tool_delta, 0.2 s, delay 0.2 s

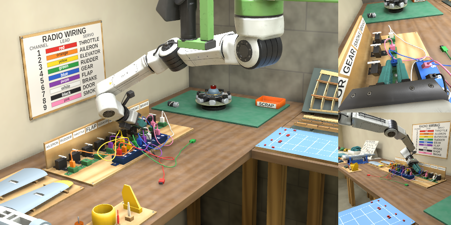R -138 695 1993, 50 57 65, 82 -9 -56, 17. Base. Camera 756, -1 31 95, 100 3 0

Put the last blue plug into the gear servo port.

R495496504500500501483 B500500500
